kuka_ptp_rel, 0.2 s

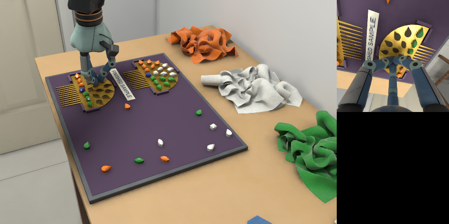R joints -36 43 83 -7 47 -126, 448 341 842, 0 0 -100, -97 24 0, 2, tips 0 -9 147, 8 5 146, -8 5 147. Torso joints 251. Base. Camera 278 -388 1335, 36 69 -63, 90 -43 3

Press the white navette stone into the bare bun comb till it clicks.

PTP_REL {A1 0.03, A2 0.41, A3 0.04, A4 -0.05, A5 -0.45, A6 0.04}
GRIP(3.4)
